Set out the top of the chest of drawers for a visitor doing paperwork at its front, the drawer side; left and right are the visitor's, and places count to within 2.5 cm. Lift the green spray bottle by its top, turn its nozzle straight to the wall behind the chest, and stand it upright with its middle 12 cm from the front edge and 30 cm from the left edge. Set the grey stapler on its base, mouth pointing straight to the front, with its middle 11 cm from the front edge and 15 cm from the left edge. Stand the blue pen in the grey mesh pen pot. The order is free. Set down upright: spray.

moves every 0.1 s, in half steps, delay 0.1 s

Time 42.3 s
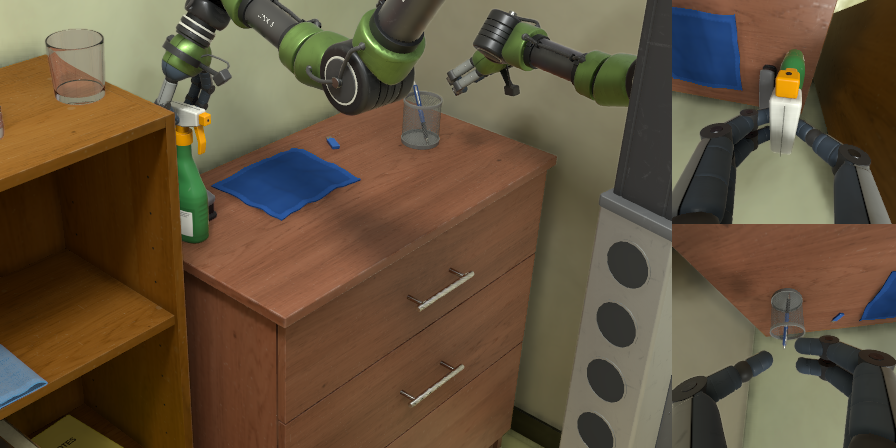C530 R571703737463573557420506440021t500480629i512519631m488519631e633655628 L442687661486597522437508423018t500518645i512483646m488483647e516641596

L504452497
L504464497
hold
hold
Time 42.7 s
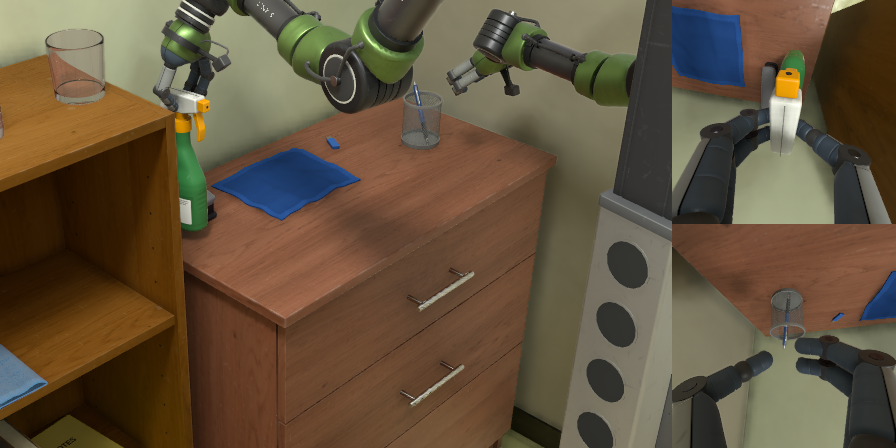C530 R571703736463573557420506440021t500480629i512519631m488519631e633655628 L442681661486597522437508423018t500518645i512483646m488483647e516641596

hold
hold
hold
hold
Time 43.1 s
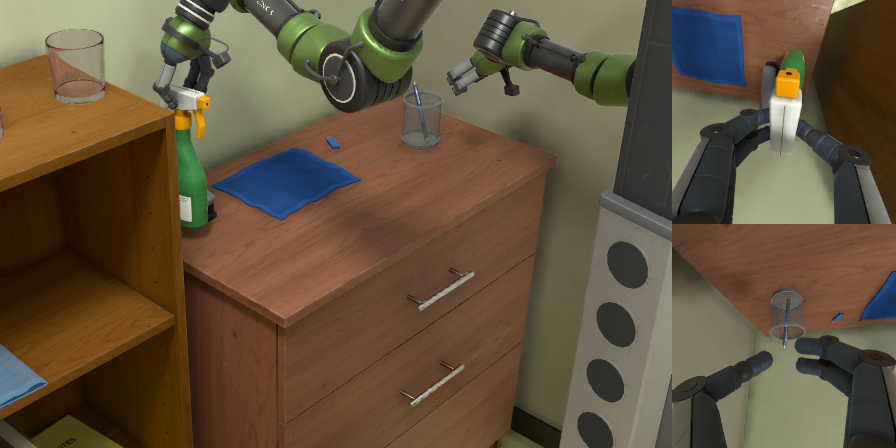C530 R571703736463573557420506440021t500480629i512519631m488519631e633655628 L442681661486597522437508423018t500518645i512483646m488483647e516641596

hold
L504492497
hold
hold
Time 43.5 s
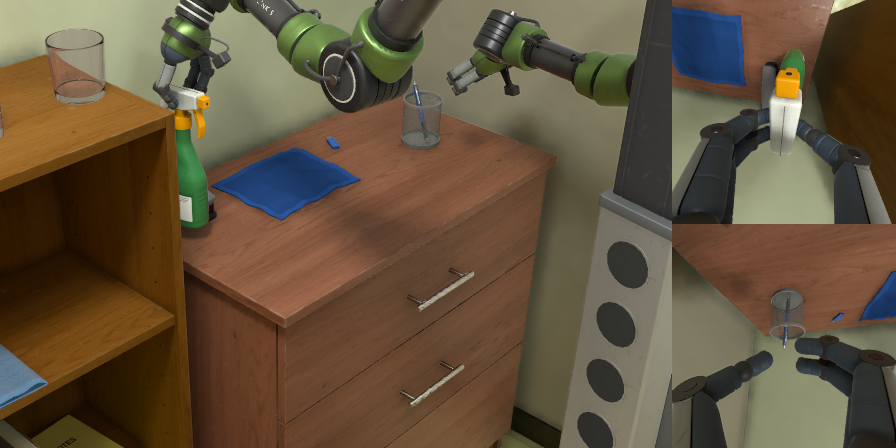C530 R571703736463573557420506440021t500480629i512519631m488519631e633655628 L442680661486597522437508423018t500518645i512483646m488483647e516641596

hold
L507478499496500500500
L513460504492500498500
L526428524491500500500
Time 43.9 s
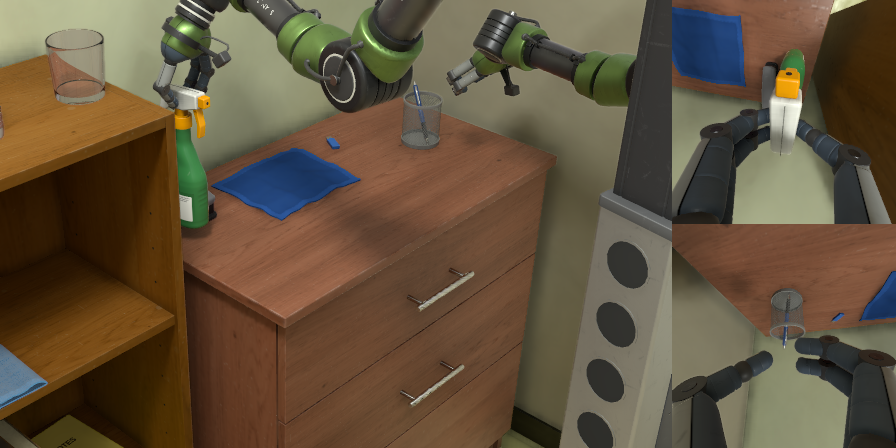C530 R571703736463573557420506440021t500480629i512519631m488519631e633655628 L442679661486597521437508423018t500518645i512483646m488483647e515640597

L539410548493500501500
L553414584497498501500
L560438614504492500500
L562484633508482497500
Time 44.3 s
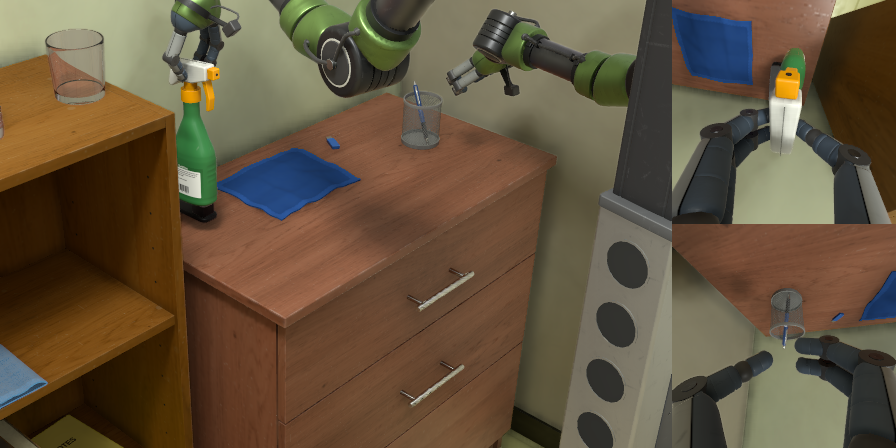C530 R571703736463573557420506440021t500480629i512519631m488519631e633655628 L448667669486597517437505422018t500518645i512483646m488483647e515634607

L560526636510470494500
L560554623512454495500
L557562603514440498500
L554556577517430502500
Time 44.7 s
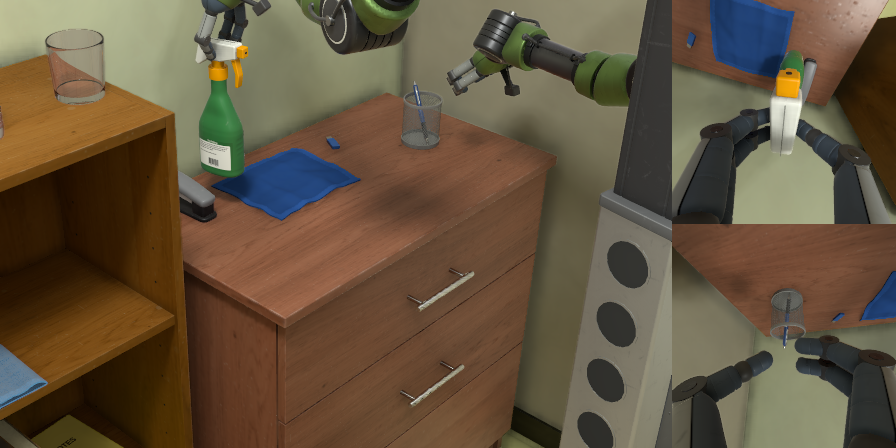C530 R571704737463573557420506440021t500480629i512519631m488519631e633655628 L459673694484597520456511411018t500518645i512483646m488483647e515623621

L551546556521424503500
L548534539522422504500
L545524526522422504500
L544518519523420502500
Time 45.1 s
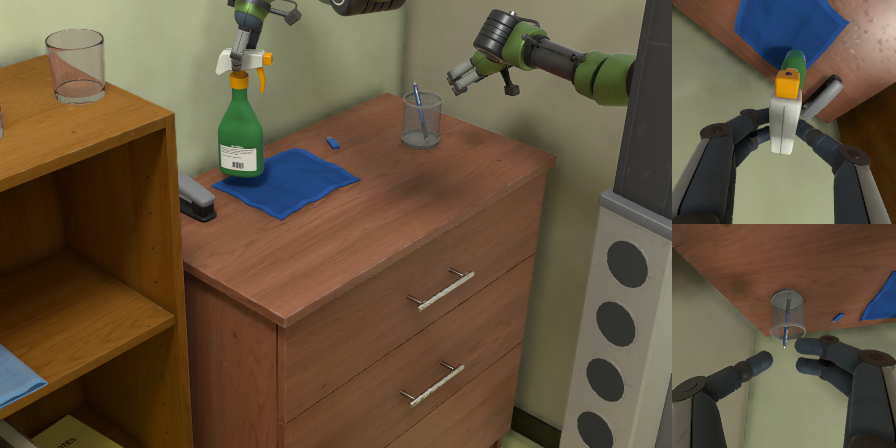C530 R571703737463573557420506440021t500480629i512519631m488519631e633655627 L465680702474594522491520402018t500518645i512483646m488483647e517615628

L542512514522420500500t500475489m500522490
L542508509521420497500
L544504506521420494500
L544500501518420491500
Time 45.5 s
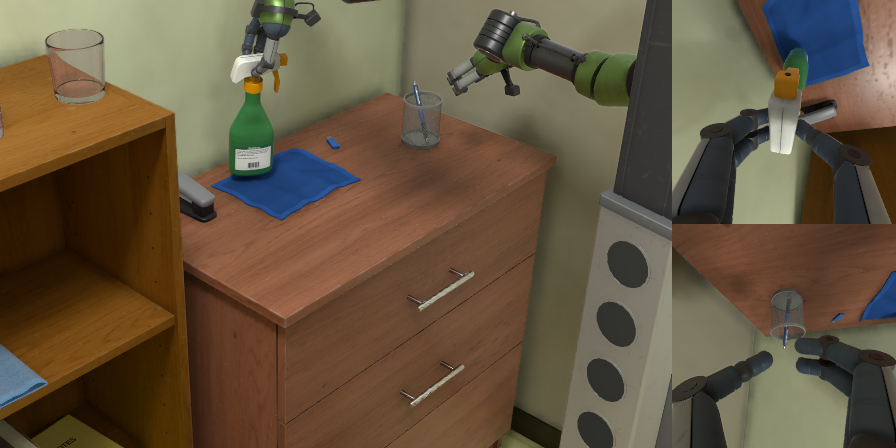C530 R571704737463573557420506440021t500480629i512519631m488519631e633655627 L472683705465592519534531411018t500518645i512483646m488483647e518613630

L546498496515420487500
L546494491510420485500
L548492488506420483500
L548488483501420480500
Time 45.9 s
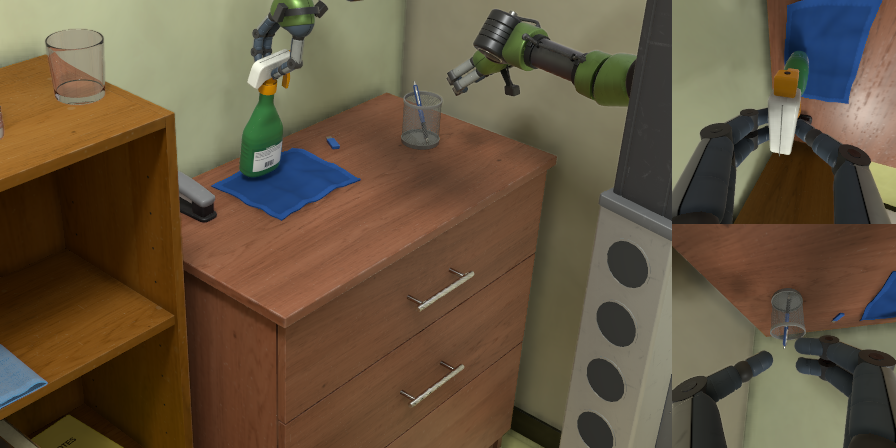C530 R571703737463573557420506440021t500480629i512519631m488519631e633655627 L479684705464593509571533437018t500518645i512483647m488483647e518613631

L550486480497420479500
L552484476493422479500
L554484471488422479500
L557484465485424480500
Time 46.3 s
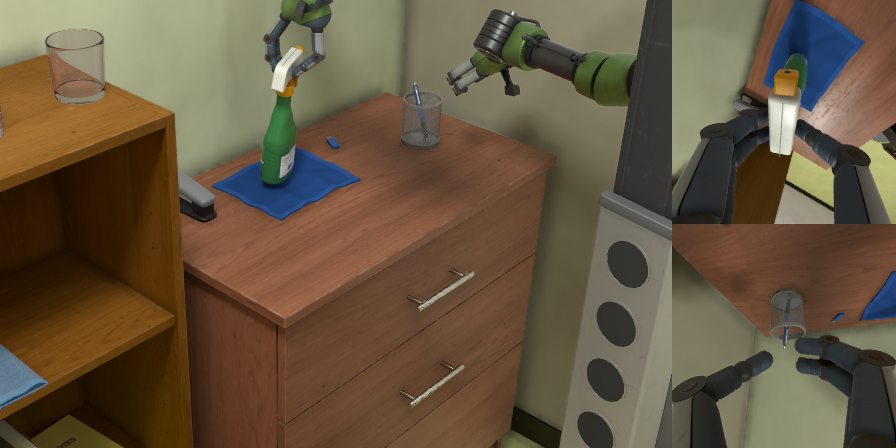C530 R571704737463573557420506440021t500480629i512519631m488519631e633655627 L487683702475596493594523474018t500518645i512483647m488483647e518613630

L560482460483424480500
L563484453482422482500
L566486447483422485500
L571490437486422489500
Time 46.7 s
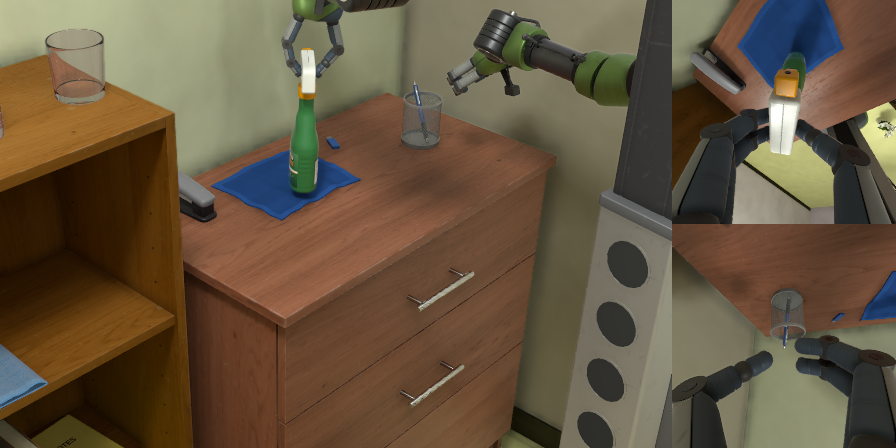C530 R571704737463573557420506440021t500480629i512519631m488519631e633655627 L497681695492597476598512515018t500518645i512483647m488483647e519621625

L575494428488424492500
L577500420494430495500
L575504419500438500500
L565508425504450502500
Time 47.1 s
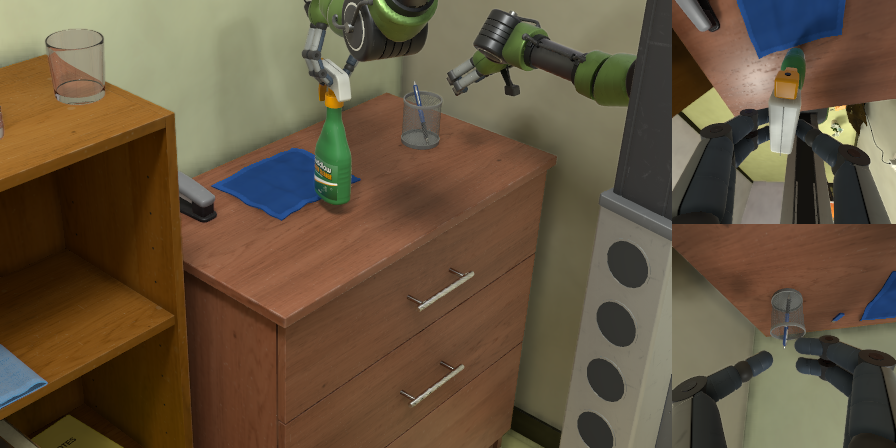C530 R571703737463573557420506440021t500480629i512519631m488519631e633655628 L509681684507595471584510553018t500518645i512483647m488483647e526637609

L553512437506462501500
L535518455506474501500t500476489i500522490
L520522472504484500500
L511520486
